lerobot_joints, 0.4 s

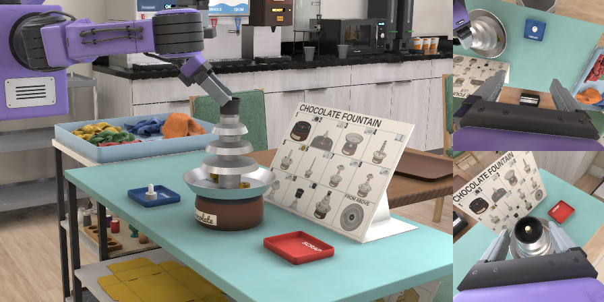R joints 100 58 82 132 -83 -127 -27, 488 -252 319, 56 -42 -71, -60 -80 0, 80. L joints 144 -10 35 60 19 -102 67, 535 -11 462, 0 0 -100, 0 100 0, 94. Torso joints 824. Base. Camera -310 -1543 537, 51 83 -23, 85 -53 0
{"right_j1.pos": 99.5, "right_j2.pos": 57.8, "right_j3.pos": 81.9, "right_j4.pos": 131.9, "right_j5.pos": -83.5, "right_j6.pos": -127.4, "right_j7.pos": -27.4, "right_grip.pos": 85, "left_j1.pos": 143.8, "left_j2.pos": -10.4, "left_j3.pos": 34.6, "left_j4.pos": 59.8, "left_j5.pos": 19.3, "left_j6.pos": -102.1, "left_j7.pos": 66.9, "left_grip.pos": 100, "t1.pos": 824.1, "forward.pos": 0.0, "left.pos": 0.0, "turn_left.pos": 0.0}

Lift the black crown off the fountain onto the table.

{"right_j1.pos": 96.9, "right_j2.pos": 59.0, "right_j3.pos": 81.4, "right_j4.pos": 130.0, "right_j5.pos": -89.8, "right_j6.pos": -122.5, "right_j7.pos": -32.2, "right_grip.pos": 85, "left_j1.pos": 143.8, "left_j2.pos": -10.4, "left_j3.pos": 34.6, "left_j4.pos": 59.8, "left_j5.pos": 19.3, "left_j6.pos": -102.1, "left_j7.pos": 66.9, "left_grip.pos": 100, "t1.pos": 824.2, "forward.pos": 0.0, "left.pos": 0.0, "turn_left.pos": 0.0}
